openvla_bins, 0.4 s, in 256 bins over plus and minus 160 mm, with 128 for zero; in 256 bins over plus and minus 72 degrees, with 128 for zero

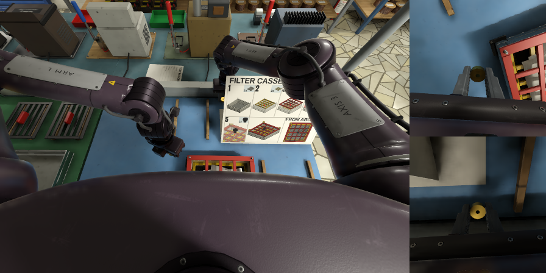R 93 -189 779, 0 41 91, -100 3 -1, 25. L -123 57 565, 0 42 91, 90 40 -18, 24. Base. Camera 668, 0 -42 -91

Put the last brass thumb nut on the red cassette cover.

129 91 46 128 128 128 0 128 128 128 128 128 128 0 128 128 128
